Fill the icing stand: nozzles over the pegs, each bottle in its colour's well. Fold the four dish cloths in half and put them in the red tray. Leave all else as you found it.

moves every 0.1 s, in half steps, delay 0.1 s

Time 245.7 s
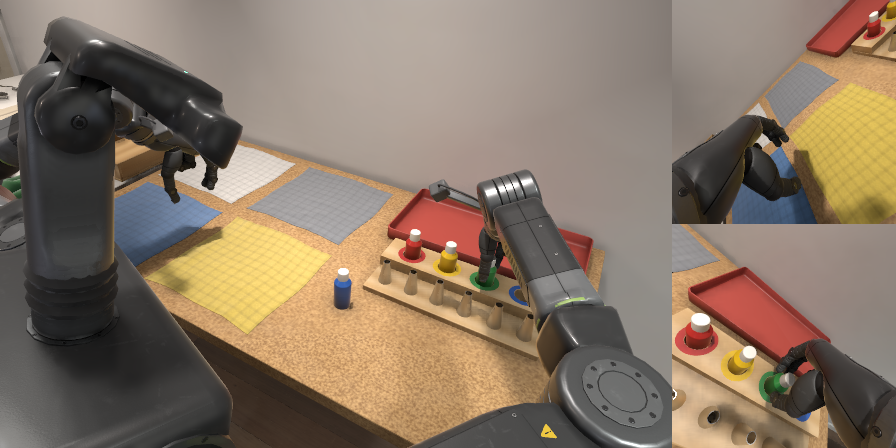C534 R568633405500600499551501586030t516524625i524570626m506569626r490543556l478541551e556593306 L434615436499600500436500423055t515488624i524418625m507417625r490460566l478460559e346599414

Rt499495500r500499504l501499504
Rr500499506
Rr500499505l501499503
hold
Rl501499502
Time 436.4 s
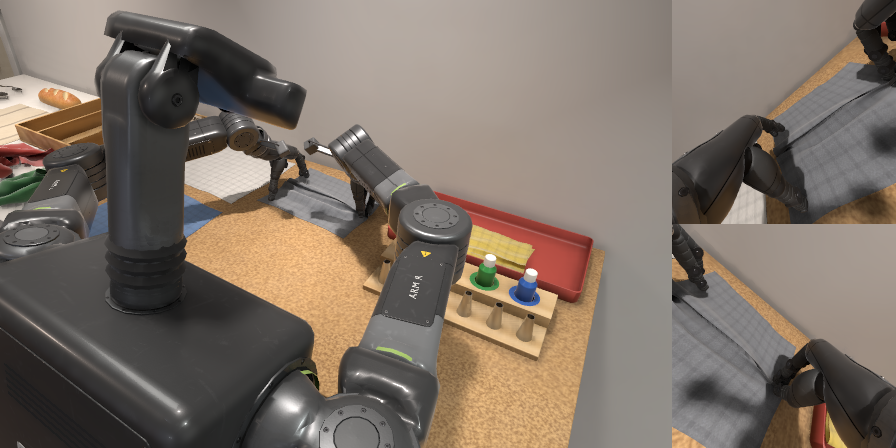C534 R517646470500600501548499588000t515537625i523549625m507553626r490543556l478542551e532597372 L472645495508599510441512421096t514511623i524394624m506393625r490460566l478461560e385607433

L486504477t502504499
L486504475t502506498
L486504475t502507498
L486504477t502507498
L486504477t502507498
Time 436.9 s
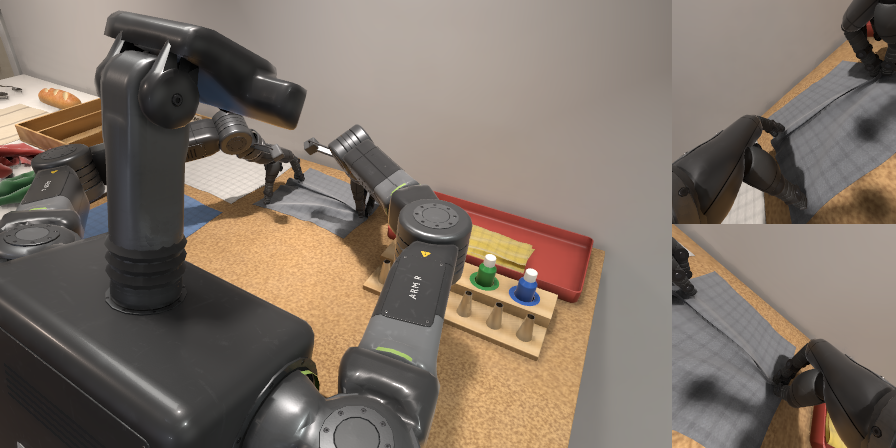C534 R517646470500600501548499588000t515537625i523549625m507553626r490543556l478542551e532597372 L469644490507599510441512420096t515509624i524394624m506393625r490460566l478461560e380607432

L486504477
L489504478t501507497
L492504487t501507497
Lt500508497
L499504496
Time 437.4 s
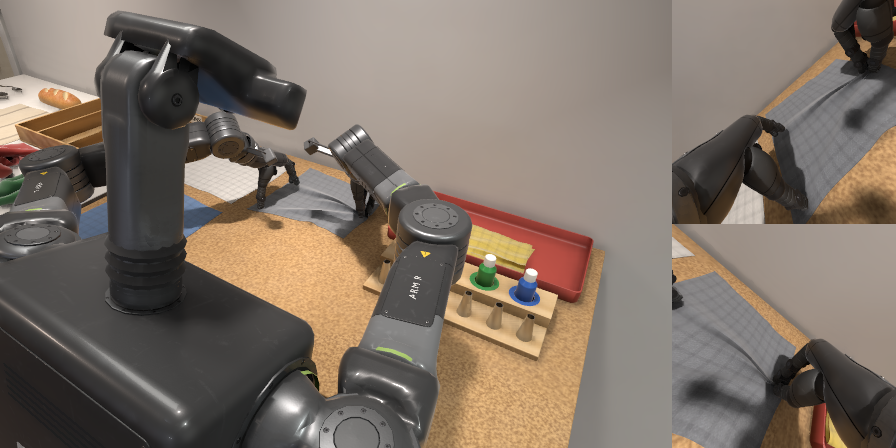C534 R517646470500600501548499588000t515537625i523549625m507553626r490543556l478542551e532597372 L467645486507599510441512420096t516511623i524394624m506393625r490460566l478461560e376607430

hold
Rm499491496
Lt500505498
Lt500504499
Lt500503499
Lt502502499
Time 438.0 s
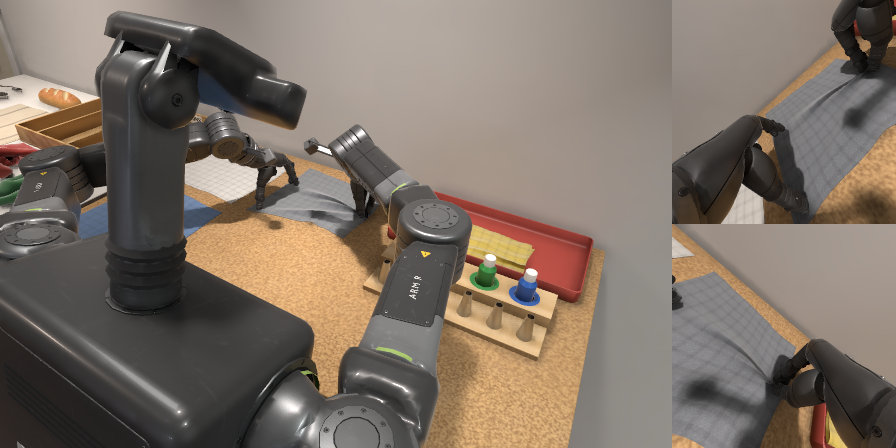C534 R517646470500600501548499588000t515537625i523549625m507553626r490543556l478542551e532597372 L467645486507599509441512420096t516513623i524394624m506393625r490460566l478461560e376607430

Lt500502499
L498500498
L498494498
L498486498
L500478498
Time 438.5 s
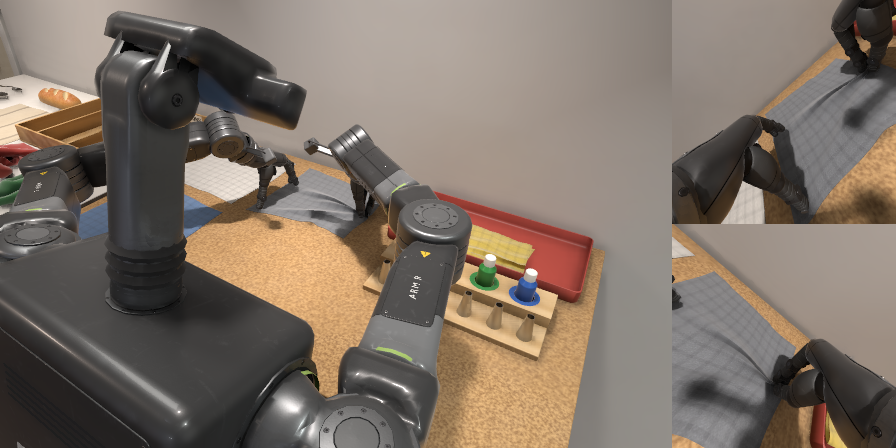C534 R517646470500600501548499588000t515537625i523549625m507553626r490543556l478542551e532597372 L466644486507599509441512420096t516513622i524394624m506393625r490460566l478461560e376607430

L502478498t499492502i500504501m500506500
L504488499t499485502i500510501m500511500
L504496503t500485502i500512501m500513501
L503498505i500509499m500513500
L505498505i500509499m500512500
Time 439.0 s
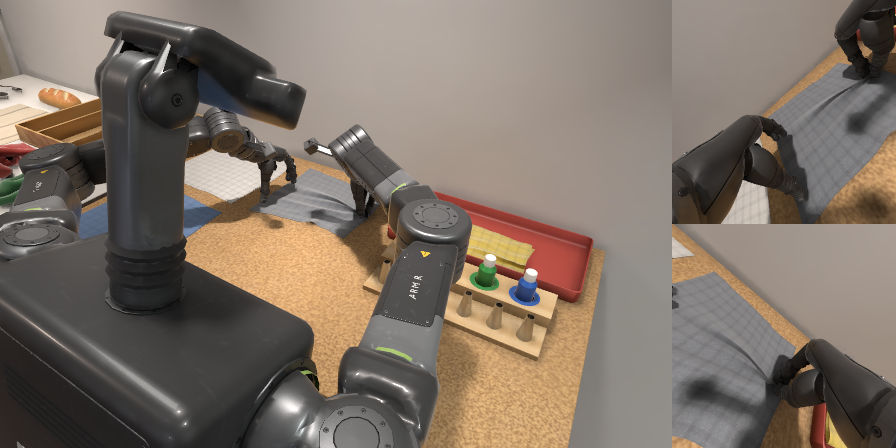C534 R517646470500600501548499588000t515537625i523549625m507553626r490543556l478542551e532597372 L467641486507599510441512420081t515501626i524405626m506404625r490460566l478461560e377606430

L506498503t500497499i500511500m500512500e508494503
L507498505t500491499i500512500m500512500
L507498507t500490500i500512500m500510500
L507500507t500490500i500505500m500505500
L509498508t499500500m501500500
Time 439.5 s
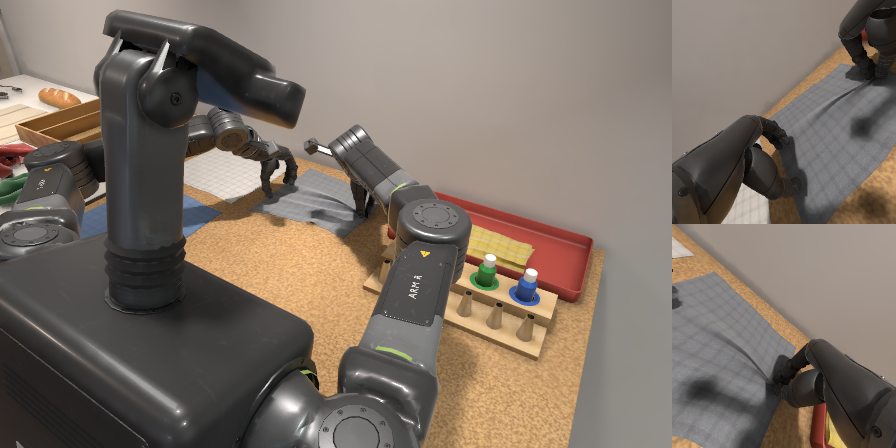C534 R517646470500600501548499588000t515537625i523549625m507553626r490543556l478542551e532597372 L468642488507599510441512420049t515488625i524424625m506424625r490460566l478461560e379606431

L509498508t500496500i500503500m500503500l500500499
L509498510t500498500i500502500m500501500l501500500
L509498510500500502500t500495500m500501500
L511498510i500501500m500501500
L509498508t500492499i499504499m500504499r500499499l500500499
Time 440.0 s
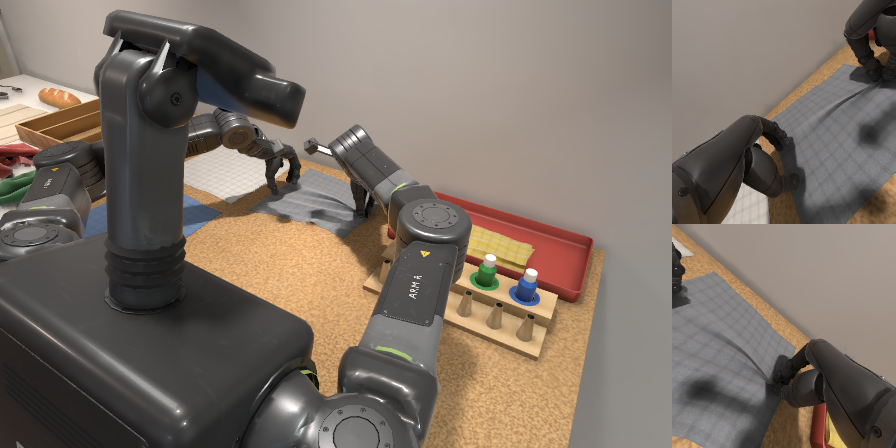C534 R517646470500600501548499588000t515537625i523549625m507553626r490543556l478542551e532597372 L471642491507599509441511420042t515483625i524426625m506426625r490460566l479461560e382606432

L507498507t500498500i499500500m500499500r500499500l499500500
L507498505i500499500m500498500r500500501
L507498505500500500500l500500501
L507498505t500501500
L507498505
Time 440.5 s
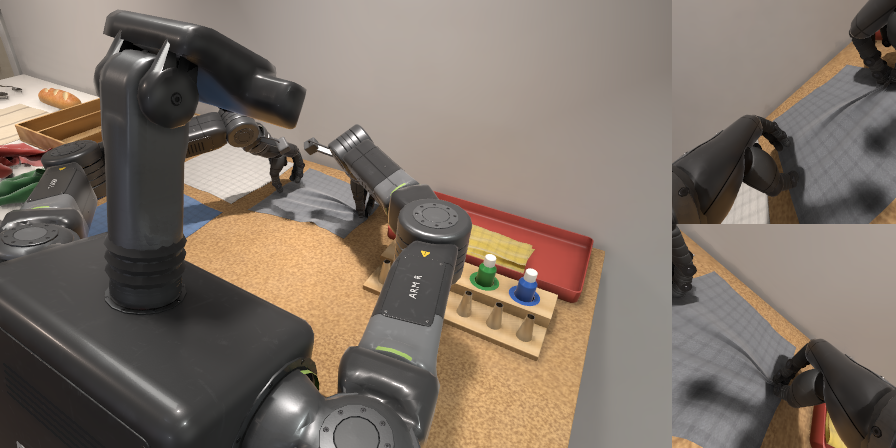C534 R517646470500600501548499588000t515537625i523549625m507553626r490543556l478542551e532597372 L472642494506599509441511420038t515480625i524427625m506426625r491460566l478461560e385606433

L505498505
L504498503
L504498501
L502502500500500500500
L500508498
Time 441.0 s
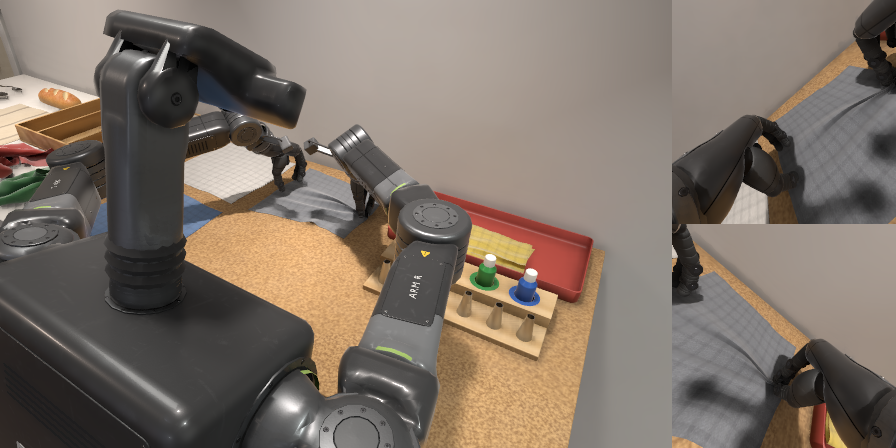C534 R517646470500600501548499588000t515537625i523549625m507553626r490543556l478542551e532597372 L474642495506599509441511420039t515480625i524427625m506426625r491460566l479461560e387606434

L500510498
L500510498
L500508498
L500506498
L502506500
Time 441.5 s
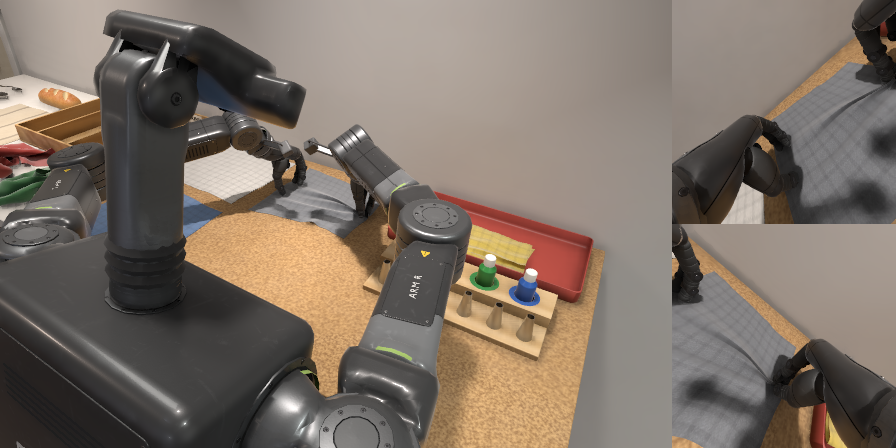C534 R517645470500600501548499588000t515537625i523549625m507553626r490543556l478542551e532597372 L474645495506599509441511420039t515480624i524427625m506426625r491460566l479461560e387607434

L504506503
L503506505
L503506505t501498500
L505506505
L505506507t500495499
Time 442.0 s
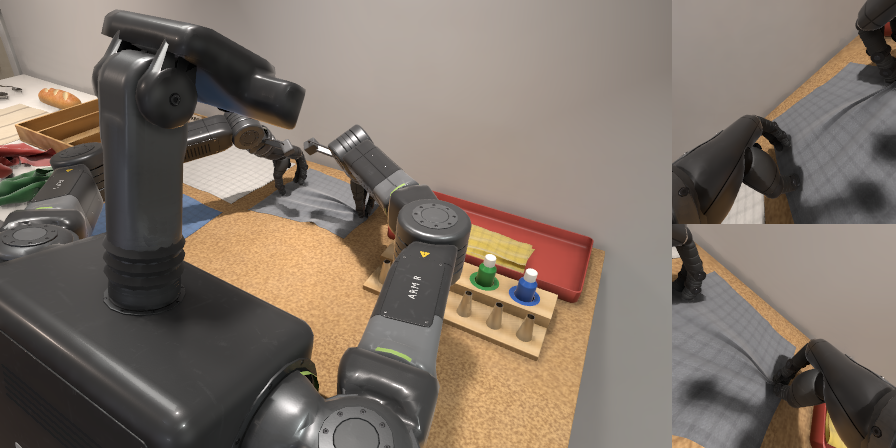C534 R517645470500600501548499588000t515537625i523549625m507553626r490543556l478542551e532597372 L474645496506599508441510420043t515484625i524427625m506426625r491460566l479461560e388607434

L505506507t500493499
L505506507t500491499
L505506507t500489499
L505506507t501487499
Lt501486499
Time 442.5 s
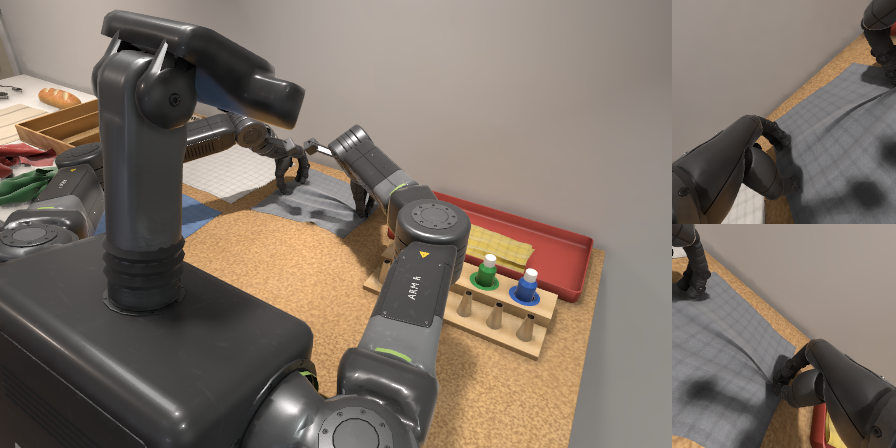C534 R517645470500600501548499588000t515537625i523549625m507553626r490543556l478542551e532597372 L475645498506600508441510420045t515486624i524427625m506426625r491460566l479461560e390607435

Lt501486499
Lt501488499
Lt501490499
Lt501491499
hold
L501504496
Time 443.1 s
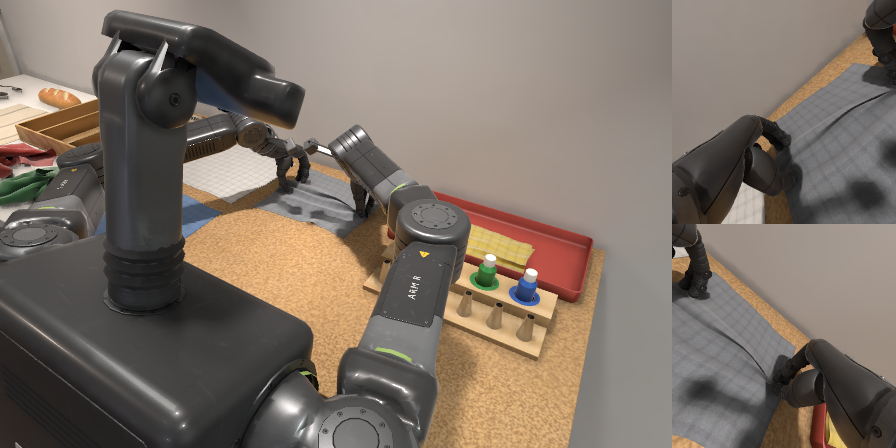C534 R517646470500600501548499588000t515537625i523549625m507553626r490543556l478542551e532597372 L475645498506599508441510420036t515478624i524427625m506426625r491460566l479461560e390607435

L497504493t501494499
L495504491t501495499
L494504489t501497499
L494502487t501500500
L494500485t500503501
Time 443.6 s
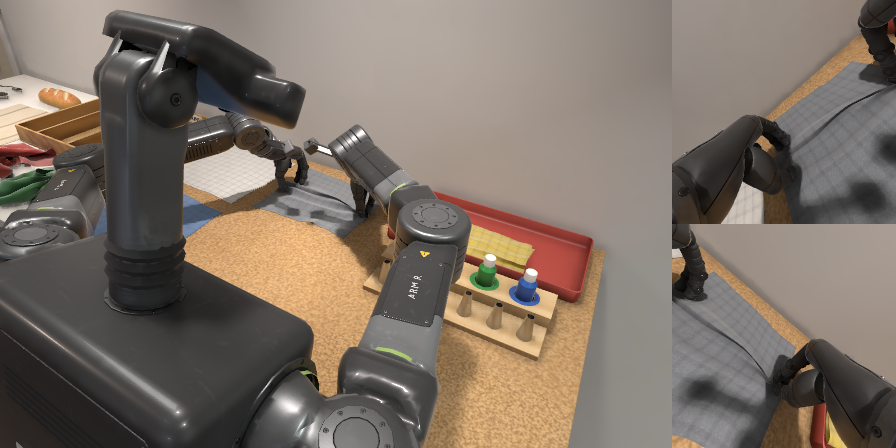C534 R517646470500600501548499588000t515537625i523549625m507553626r490543556l478542551e532597372 L474646497506599509441511420030t515472623i524427625m506426625r491460566l479461560e389608434

L494500485t500506501
L494500487t500508502
L493500491t500509502
Lt500511502
L499502496t500511501
